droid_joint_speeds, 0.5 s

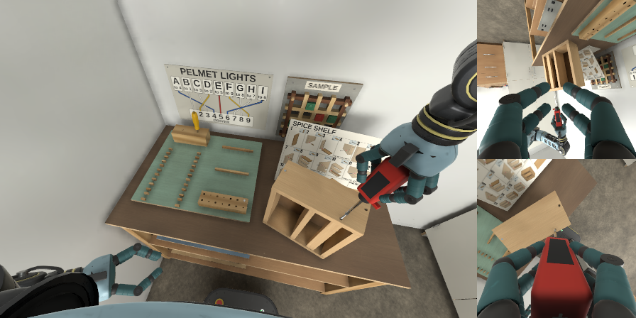R joints 116 68 -96 128 -71 99 24, 354 -234 484, -3 -1 -100, -80 -60 3, 33, tips 20 -23 129, 19 27 130, -19 23 130, -19 -25 131. L joints 66 124 -137 136 -13 36 -70, 181 219 293, 42 -81 -41, 91 39 17, 18, tips 19 17 131, 19 -17 131, -19 -17 131, -19 16 131. Torso joints 913. Base. Head 8 52. Camera 126 11 806, 61 9 -79, 14 -99 0

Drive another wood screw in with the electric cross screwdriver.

[-0.06, 0.01, -0.03, 0.03, -0.07, -0.05, 0.01, 0.83, 0.000, 0.000, 0.000, 0.000, 0.000, 0.000, 0.000, 0.000, 0.000, 0.000, 0.000, 0.000, 0.00, 0.00, 0.00, 0.00, 0.00, 0.00, 0.00, 0.84, 0.000, 0.000, 0.000, 0.000, 0.000, 0.000, 0.000, 0.000, 0.000, 0.000, 0.000, 0.000, 0.000, 0.000, 0.000, 0.000, 0.00, 0.00]
